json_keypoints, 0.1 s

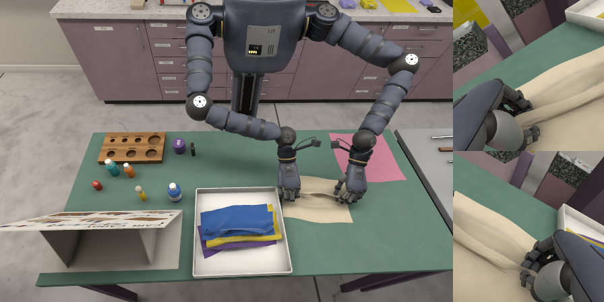R 583 96 15, 10 18 -98, 99 -7 9, 2, tips 16 44 121, 21 60 124, 4 63 124, -12 67 122, -27 63 110. L 600 262 16, 8 -20 -98, -99 7 -9, 14, tips 15 -35 124, 21 -63 126, 4 -64 125, -13 -61 122, -28 -64 109. Base. Camera 978 -197 826, -59 6 -80, 6 100 3
{"right": {"points": [570.7, 73.7, 132.4, 572.2, 96.6, 14.1, 594.1, 95.0, 16.2], "thumb": [16.2, 44.4, 120.6], "index": [20.6, 59.6, 123.7], "middle": [4.3, 63.2, 124.1], "ring": [-12.4, 66.7, 122.0], "little": [-27.2, 63.0, 109.5]}, "left": {"points": [590.4, 285.8, 132.8, 582.7, 263.2, 13.9, 616.4, 260.8, 17.1], "thumb": [15.4, -34.6, 123.6], "index": [20.6, -63.2, 125.6], "middle": [3.9, -63.7, 125.2], "ring": [-12.7, -61.4, 121.7], "little": [-28.1, -63.6, 109.3]}, "base": [0.0, 0.0, 0.000]}

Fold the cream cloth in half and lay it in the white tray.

{"right": {"points": [570.4, 74.1, 130.1, 571.8, 97.4, 12.0, 591.6, 96.0, 13.6], "thumb": [19.5, 68.7, 107.6], "index": [20.5, 45.5, 118.2], "middle": [4.3, 55.4, 121.4], "ring": [-12.5, 60.2, 120.6], "little": [-27.2, 62.9, 109.5]}, "left": {"points": [589.9, 286.7, 129.3, 588.4, 263.6, 11.1, 608.3, 262.2, 12.8], "thumb": [17.9, -61.0, 112.0], "index": [20.6, -47.6, 120.0], "middle": [3.9, -56.7, 121.7], "ring": [-12.6, -58.6, 121.6], "little": [-27.6, -60.1, 109.3]}}
